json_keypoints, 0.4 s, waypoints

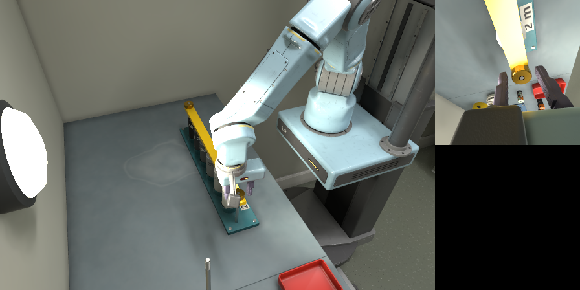R 497 221 129, 0 0 -100, -99 11 0, 43. Camera 710 698 736, -27 -71 -65, -94 35 0
{"arm": {"points": [496.6, 220.9, 248.7, 528.4, 217.9, 128.8, 465.2, 224.6, 128.7]}}

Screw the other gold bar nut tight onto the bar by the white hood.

{"arm": {"points": [490.9, 237.9, 249.4, 512.9, 261.1, 129.5, 468.7, 215.5, 129.4]}}
